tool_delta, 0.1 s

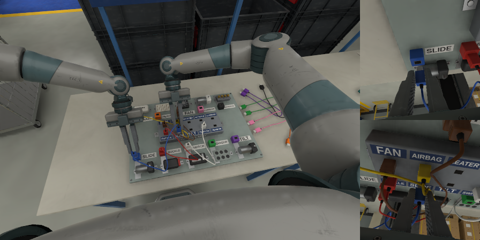R -7 570 327, 12 75 -65, 98 0 19, 19. L -191 572 221, 12 78 -61, 98 0 19, 19. Base. Head -11 57. Camera 645, 0 84 54, 100 0 0

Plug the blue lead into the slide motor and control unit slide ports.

R502500500499506501481 L502498501500500500481 B500500500
